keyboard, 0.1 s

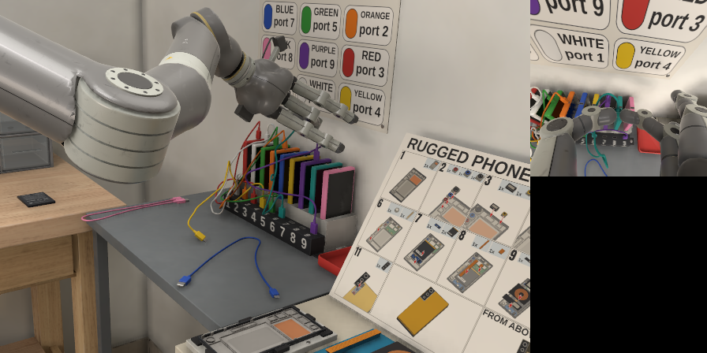R 88 230 1123, 69 58 44, 59 -8 -81, 4, tips 0 -16 159, 30 95 176, 0 12 161, -30 102 174. Base. Camera 473, 1 29 96, 100 -4 0

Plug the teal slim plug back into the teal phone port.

> d7 f3 w6 i1 x4
